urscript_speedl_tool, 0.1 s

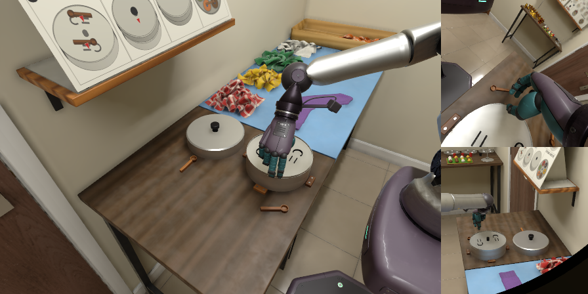R 143 517 478, -1 100 -1, -44 -1 -90, 22, tips 15 28 125, 24 65 126, 6 66 125, -10 40 66, -21 39 60. Base. Camera 1465, -2 67 74, 100 3 0

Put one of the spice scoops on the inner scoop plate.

speedl(in_tool([0.008, 0.097, 0.049, 0.02, 0.01, -0.69]), a=5)
rq_move(197)
set_thumb([0.000, 0.000, 0.000])
set_index([0.000, 0.000, 0.000])
set_middle([0.000, 0.000, 0.000])
set_ring([0.000, 0.000, 0.000])
set_little([0.000, 0.000, 0.000])
set_base([0.000, 0.000, 0.00])
